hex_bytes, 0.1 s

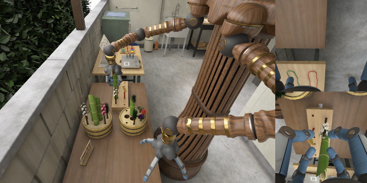R -149 696 1006, 9 99 9, -76 1 66, 53, tips 0 -36 179, 36 1 178, 0 36 179, -36 0 179. L 165 777 410, 0 100 0, 65 0 76, 195, tips 0 136 159, 138 0 162, 0 -138 162, -138 0 162. Base. Camera 1004, 3 62 79, 100 -5 0

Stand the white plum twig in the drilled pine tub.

8108288C67FF7F47F4BA4800800800800800800800800800800800800800800800800800800000800800800800800800800800800800800800800800800
